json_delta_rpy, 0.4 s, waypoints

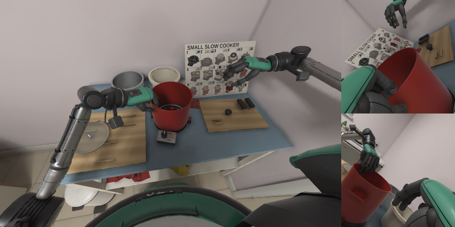R 468 -333 222, 13 58 -81, 18 79 59, 40, tips 15 19 124, 24 74 125, 6 75 126, -10 40 66, -22 39 59. L 412 1 160, 17 -32 -93, -39 84 -36, 0, tips 16 -40 123, 21 -51 125, 4 -50 125, -13 -54 121, -27 -62 109. Base. Head -9 48. Camera 102 -13 515, 61 -10 -79, -16 -99 1

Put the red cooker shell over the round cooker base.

{"right": {"position": {"x": -0.3, "y": 0.1, "z": 0.2}, "grip": 0.41, "thumb": {"thumb_x": 0.0, "thumb_y": 0.1, "thumb_z": 0.0}, "index": {"index_x": 0.0, "index_y": 0.5, "index_z": 0.0}, "middle": {"middle_x": 0.0, "middle_y": -0.1, "middle_z": 0.0}, "ring": {"ring_x": 0.0, "ring_y": 0.1, "ring_z": 0.1}, "little": {"little_x": 0.3, "little_y": -0.1, "little_z": -0.1}}, "left": {"position": {"x": -0.3, "y": -1.2, "z": -9.3}, "rotation": {"roll": -0.6, "pitch": -0.4, "yaw": -0.5}, "thumb": {"thumb_x": 4.0, "thumb_y": -41.1, "thumb_z": -26.9}, "index": {"index_x": -2.4, "index_y": 27.2, "index_z": -15.9}, "middle": {"middle_x": 0.8, "middle_y": 10.0, "middle_z": -6.1}, "ring": {"ring_x": 0.6, "ring_y": 2.8, "ring_z": -1.0}, "little": {"little_x": -0.6, "little_y": 1.9, "little_z": -0.2}}, "base": {"forward": 0.1, "left": -0.1, "turn_left": 0.0}}
